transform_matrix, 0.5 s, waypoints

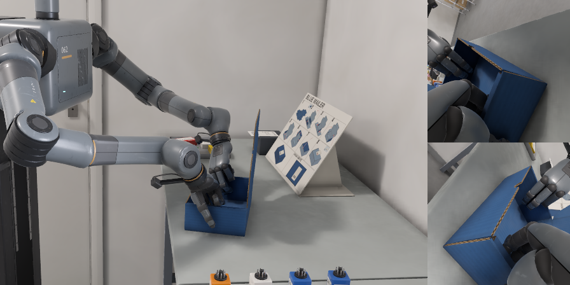R 562 -123 38, 44 -11 -89, 3 99 -10, 33, tips 17 22 123, 26 72 125, 6 71 125, -13 40 61. L 565 117 40, 46 5 -89, 12 99 12, 10, tips 17 -34 123, 25 -63 124, 6 -59 123, -14 -42 56. Base. Camera 759 -1372 600, -16 95 -27, 98 18 5
right matrix: -0.899 0.033 0.436 0.562 -0.015 0.994 -0.105 -0.123 -0.437 -0.101 -0.894 0.038; gripper: 0.033; thumb: 0.017 0.022 0.123; index: 0.026 0.072 0.125; middle: 0.006 0.071 0.125; ring: -0.013 0.040 0.061
left matrix: -0.881 0.121 0.457 0.565 0.162 0.985 0.051 0.117 -0.445 0.119 -0.888 0.040; gripper: 0.010; thumb: 0.017 -0.034 0.123; index: 0.025 -0.063 0.124; middle: 0.006 -0.059 0.123; ring: -0.014 -0.042 0.056
base: 0.000 0.000 0.000

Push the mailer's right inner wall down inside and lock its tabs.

right matrix: -0.903 0.032 0.428 0.563 -0.016 0.994 -0.107 -0.125 -0.429 -0.103 -0.898 0.030; gripper: 0.034; middle: 0.006 0.072 0.125; ring: -0.013 0.042 0.072
left matrix: -0.881 0.121 0.457 0.566 0.162 0.985 0.051 0.117 -0.444 0.119 -0.888 0.039; gripper: 0.034; thumb: 0.017 -0.021 0.123; index: 0.026 -0.073 0.124; middle: 0.006 -0.071 0.124; ring: -0.013 -0.040 0.065
